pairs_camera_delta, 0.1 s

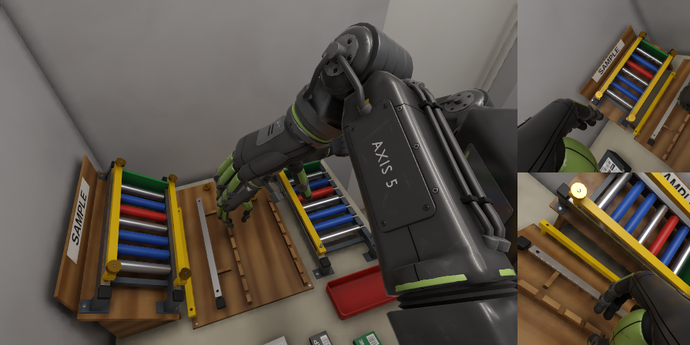R -63 140 839, 1 72 69, -96 21 -20, 24, tips 15 27 124, 24 66 125, 6 67 125, -10 40 66, -21 40 59. L 12 27 434, 7 72 69, 99 5 -14, 96, tips 15 12 123, 21 -106 124, 4 -106 125, -13 -107 122, -28 -104 102. Base. Camera 782, -6 -72 -70

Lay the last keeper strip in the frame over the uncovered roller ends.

R: position x=-45 y=+23 z=+4 rotation rx=-0.4 ry=-0.6 rz=+0.7 grip=-1 thumb thumb_x=+0 thumb_y=+0 thumb_z=+0 middle middle_x=+0 middle_y=+0 middle_z=+0 ring ring_x=+0 ring_y=+0 ring_z=+0 little little_x=+0 little_y=+0 little_z=+0 | L: position x=+0 y=+0 z=+0 rotation rx=+0.1 ry=+0.0 rz=+0.0
